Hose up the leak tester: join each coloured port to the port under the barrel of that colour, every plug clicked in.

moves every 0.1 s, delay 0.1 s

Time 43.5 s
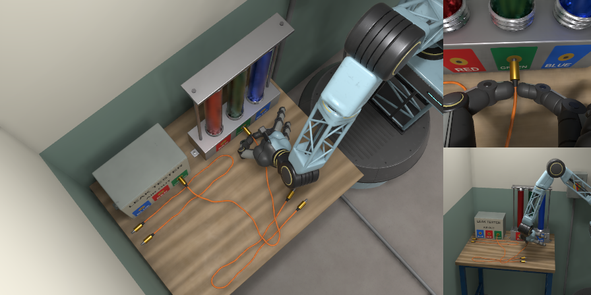C574 R524852365460570559583500556000t500485658i530621660m500509660r470620661e578698362

Ri500492506r500492506
Rt500512493i500492506m500483489r500492506
R500500501i500492506r500492506
Ri500492505r500492505
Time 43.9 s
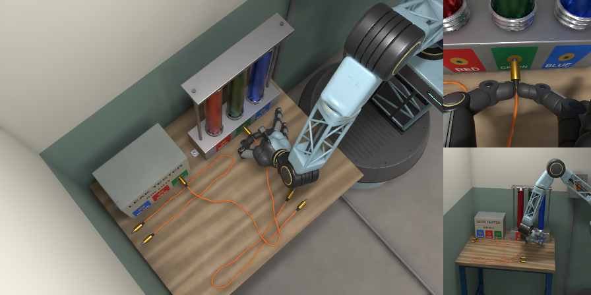C574 R524852365460570559583500556000t500486658i530613666m500509660r470612667e578698362

Rt500513492i500492505m500481487r500492505
R500500501500500501500t500516490i500492505m500476483r500492505
R499499501t500518488i500492505m500473480r500492505
R499499502501501501500t500520486i500492505m500470476r500493504
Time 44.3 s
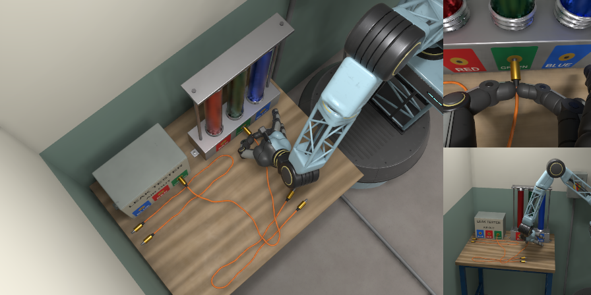C574 R524852364459569559582501557000t500487658i530604672m500508660r470603673e578698362

R497499504t500522485i500494503m500468474r500496502
R496500506t500522484m500468473
R495499508500500500500t500519487i500499500m500471478r500499500
R493499509t500516490i500499500m500473482
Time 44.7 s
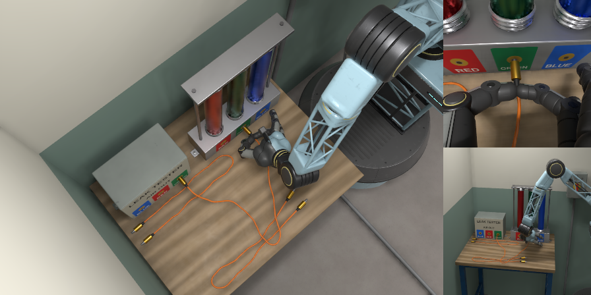C574 R524852365459569560583501556000t500489655i530598675m500507657r470599675e578698361

R492499510t500514492i500501499m500477486
R491499512t500512494i500503498m500480489r500502498
R490500514t500510495i500506497m500483491r500505497
R489500516t500508497i500507496m500486494r500507496
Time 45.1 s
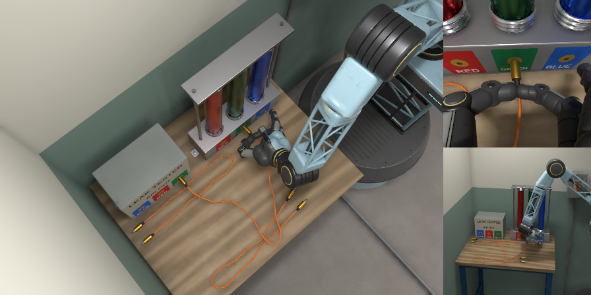C574 R524852365459569560583501556000t500489655i530600674m500507656r470600674e578698362

R488500517t500505498i500507496m500489497r500508496
R489499517t500503500i500508496m500493499r500508496
R488498519t500501501i500508495m500496501r500508495
R499500501500500500500i500508495r500508495 B500500500
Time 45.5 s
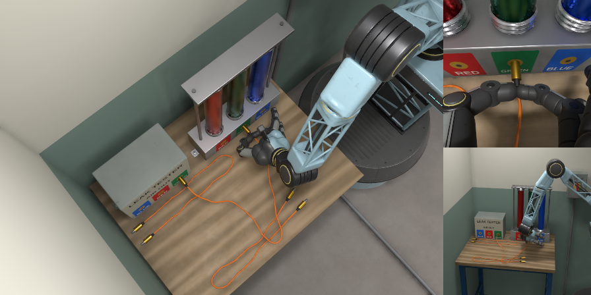C574 R523852366459569560583501557000t500487656i530610669m500510658r470609669e578698362

R502499500i500506496r500507495
Rt500504499i500505497m500493498
R499500503t500505498m500492496
R499500502
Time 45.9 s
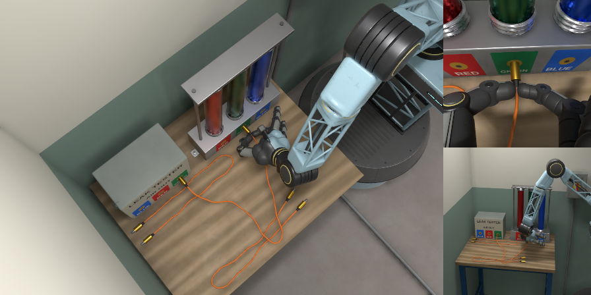C574 R523852366459569560583501556000t500486657i530617664m500509660r470616664e578698362

Rt500506498i500502498m500491496r500499500
hold
R501499501t500507497m500489495r500499501
R502499499i500498501m500488494r500499501
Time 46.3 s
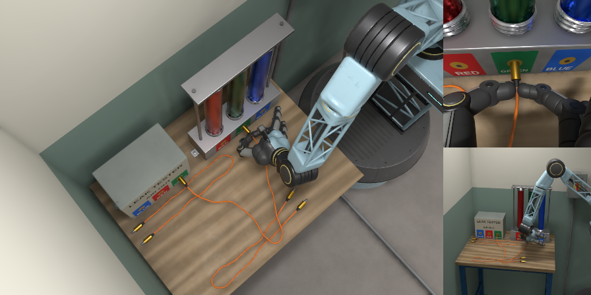C574 R523852366459569560583501556000t500486658i530618663m500509660r470615664e578698362

R502500498500501500500t500508496i500496503m500488493
R502500498i500495503m500487492r500498502
Rt500509495
Ri500497502m500486492r500498501
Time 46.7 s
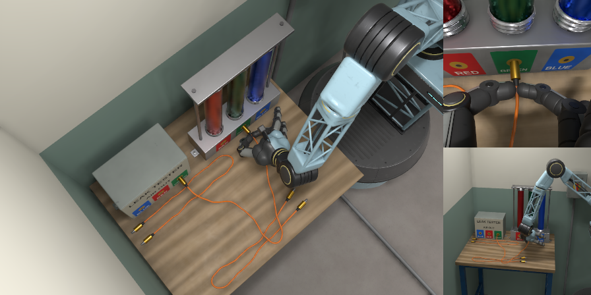C574 R524852366459569560583501556000t500486658i530613666m500509661r470614666e578698362

Rm500485491
Rt500510494m500485490r500499501
Ri500499501m500484490r500499501
Rt500508495i500501500m500488492r500501500
R502499498t500500497i500507495m500499496r500506495
R502498498t500493500i500511491m500509499r500511491
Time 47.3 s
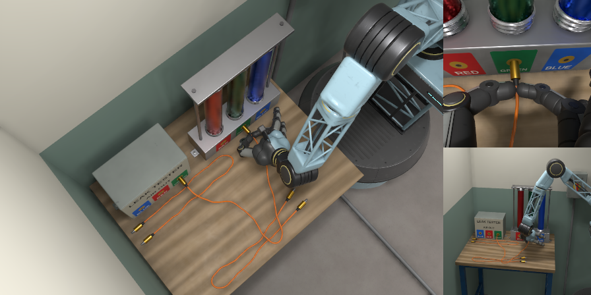C574 R524852366459569560583501556000t500486658i530614666m500509661r470614666e578698362

R502497498t500491500i500511491m500511499r500511491
R503493494500498501500t500491501m500511500
R503488489500495501500t500495500m500506501
R501483480499492502500t500499500
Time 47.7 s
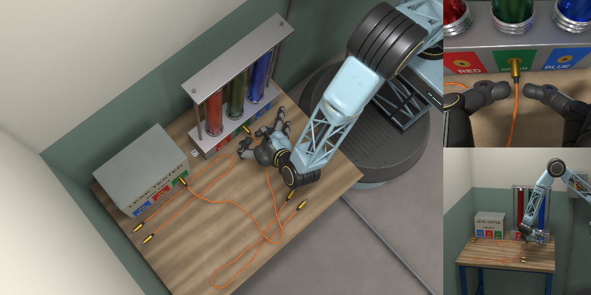C574 R525849363457569559581501558019t500477658i530625657m500520660r470624657e580696362

R496479471499489504500
R490480462499486506500
R485481456498484507500
R481485454497484507500
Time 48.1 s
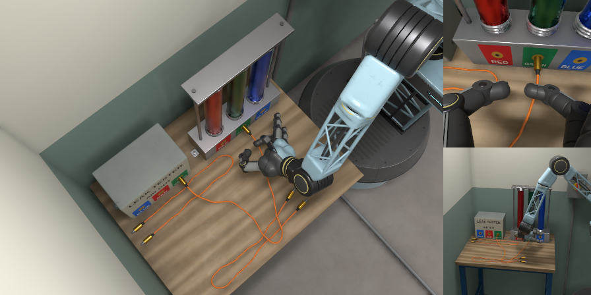C574 R519839345439566545566509575019t500478658i530625657m500521660r470625657e588692359

R478487454497485507500
R476490455496485507500
R475491455496484507500
R473492456496484506500
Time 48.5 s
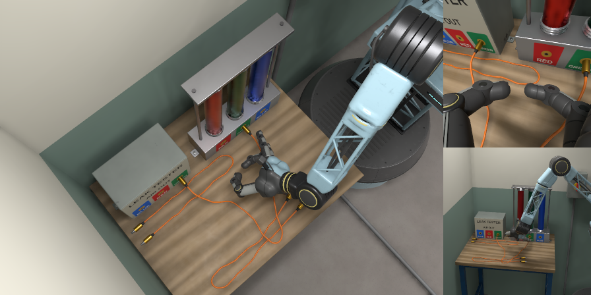C574 R510835328427562530549518585019t500478658i530625657m500521660r470625657e590692356

R472493456495484505500
R470494456495484504500
R469495458496484503500
R467496459496484502500
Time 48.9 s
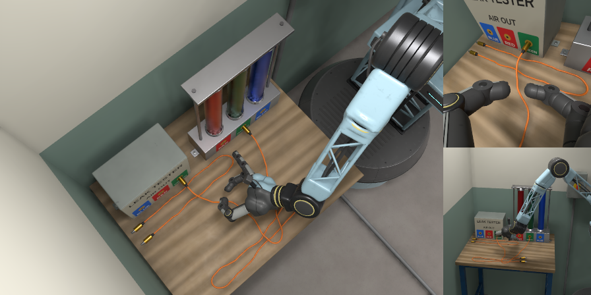C574 R498833308419559509528524593019t500478658i530625657m500521660r470625657e589695354

R466496460496483501500
R464497461497482500500
R463498462498482499500
R461499463498482498500
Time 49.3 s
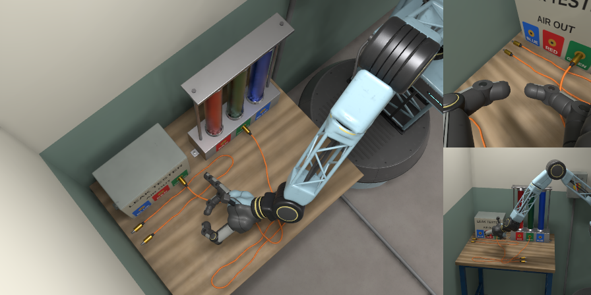C574 R483832291420559487505528596019t500478658i530625657m500521660r470625657e582700355

R460499464499482498500
R459501466500482498500
R458503466500481497500
R458505468500481497500
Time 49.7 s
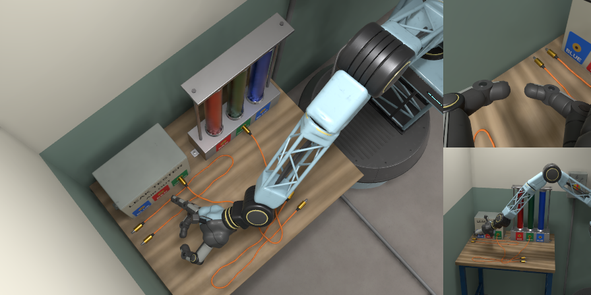C574 R467832274428562468481527594019t500478658i530625657m500521660r470625657e573709356

R459507470500482498500
R465511475500484498500
R472513482500486499500
R480512489500489499500
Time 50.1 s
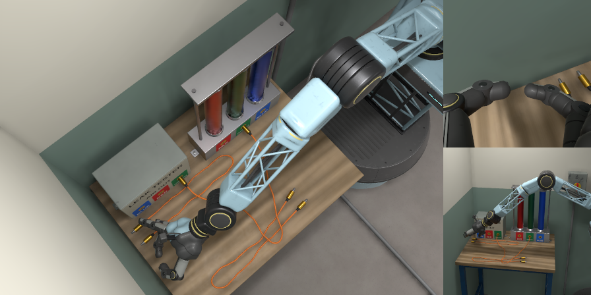C574 R453836263439564453461527588019t500478658i530625657m500521660r470625657e564722356

R486511495500493500500
R493508498499496500500
hold
R499499501
